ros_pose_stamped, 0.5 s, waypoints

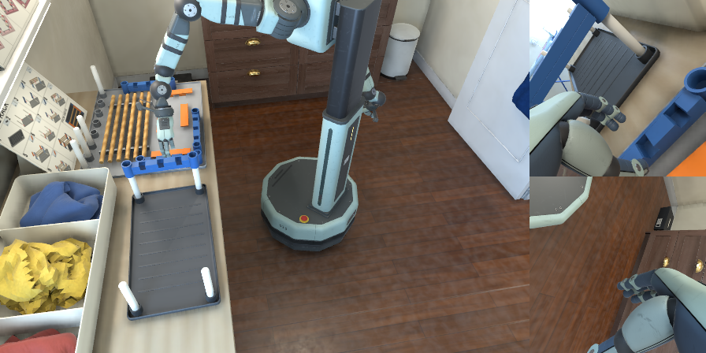R -97 -347 558, -15 -52 -84, 96 12 -25, 81, tips 13 -10 103, 18 89 104, 3 90 105, -11 90 102. L 261 639 903, 0 -1 -100, 69 -72 0, 47, tips 12 -10 104, 20 -69 105, 5 -69 105, -8 -34 55. Base. Camera -598 1261 1854, 39 -55 -74, -82 -57 0
right_pose: {position: {x: -0.0969, y: -0.3466, z: 0.5578}, orientation: {x: 0.608, y: 0.741, z: -0.260, w: 0.112}}
right_gripper: {position: 0.0806}
right_thumb: {thumb_x: 0.0125, thumb_y: -0.0104, thumb_z: 0.1033}
right_index: {index_x: 0.0177, index_y: 0.0890, index_z: 0.1043}
right_middle: {middle_x: 0.0033, middle_y: 0.0896, middle_z: 0.1053}
right_ring: {ring_x: -0.0105, ring_y: 0.0899, ring_z: 0.1022}
left_pose: {position: {x: 0.2611, y: 0.6394, z: 0.9025}, orientation: {x: 0.928, y: 0.372, z: -0.004, w: 0.004}}
left_gripper: {position: 0.0466}
left_thumb: {thumb_x: 0.0125, thumb_y: -0.0096, thumb_z: 0.1041}
left_index: {index_x: 0.0198, index_y: -0.0687, index_z: 0.1053}
left_middle: {middle_x: 0.0048, middle_y: -0.0690, middle_z: 0.1052}
left_ring: {ring_x: -0.0084, ring_y: -0.0338, ring_z: 0.0552}
base: {forward: 0.0000, left: 0.0000, turn_left: 0.000}

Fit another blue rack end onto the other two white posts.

right_pose: {position: {x: -0.0967, y: -0.3466, z: 0.5577}, orientation: {x: 0.608, y: 0.741, z: -0.260, w: 0.111}}
left_pose: {position: {x: 0.2592, y: 0.6416, z: 0.8816}, orientation: {x: 0.930, y: 0.368, z: 0.002, w: 0.003}}
left_gripper: {position: 0.0360}
left_thumb: {thumb_x: 0.0125, thumb_y: -0.0156, thumb_z: 0.1041}
left_index: {index_x: 0.0198, index_y: -0.0626, index_z: 0.1054}
left_middle: {middle_x: 0.0048, middle_y: -0.0629, middle_z: 0.1052}
left_ring: {ring_x: -0.0084, ring_y: -0.0338, ring_z: 0.0553}
